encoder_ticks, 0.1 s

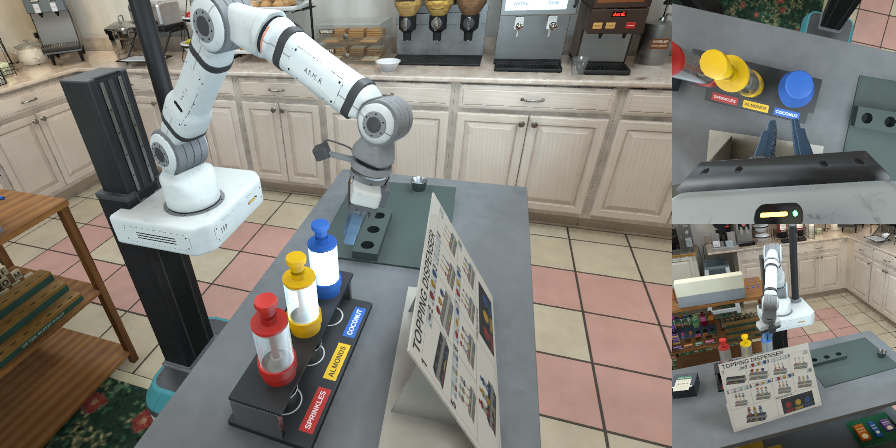R joints 18 36 80 -9 78 148, 583 -205 250, -28 -8 -96, -30 96 1, 20. Torso joints 546. Base. Camera 799 -819 690, -31 78 -54, 94 33 -6
2250,2461,2961,1941,2933,3733,20,546,0,0,2048

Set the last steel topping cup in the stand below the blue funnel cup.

2189,2443,3015,1938,2897,3726,20,546,0,0,2048
